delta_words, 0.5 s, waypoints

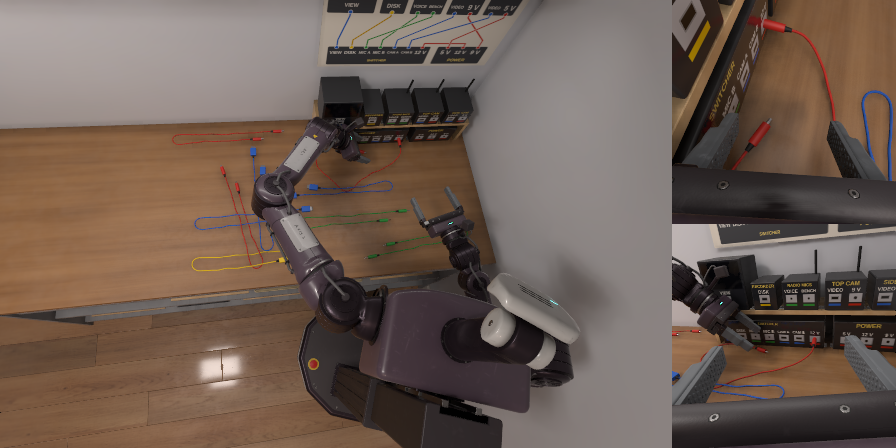R 416 959 432, -36 9 93, 93 0 36, 110. L 231 1082 656, 68 70 20, 28 0 -96, 82. Base. Camera 1149, 12 94 32, 99 -12 0

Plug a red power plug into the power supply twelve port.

R right 0 tipaway 0 L right 7 down 49 away 2 cw 1
